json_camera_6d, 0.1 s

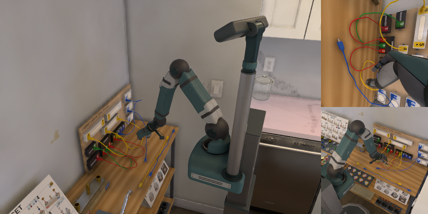R -102 196 1726, 5 39 92, -98 22 -4, 15, tips 15 25 125, 15 68 125, 6 43 74. Camera 1940, 0 -89 -47
{"arm": {"position": [-0.102, 0.196, 1.726], "rotation": [0.215, 0.896, -0.388, -0.975, 0.217, -0.040], "gripper": 0.015, "thumb": [0.015, 0.025, 0.125], "index": [0.015, 0.068, 0.125], "middle": [0.006, 0.043, 0.074]}}

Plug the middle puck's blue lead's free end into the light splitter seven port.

{"arm": {"position": [-0.095, 0.235, 1.701], "rotation": [0.043, 0.859, -0.510, -0.999, 0.053, 0.004], "gripper": 0.015, "thumb": [0.015, 0.026, 0.125], "index": [0.015, 0.069, 0.125], "middle": [0.006, 0.043, 0.074]}}
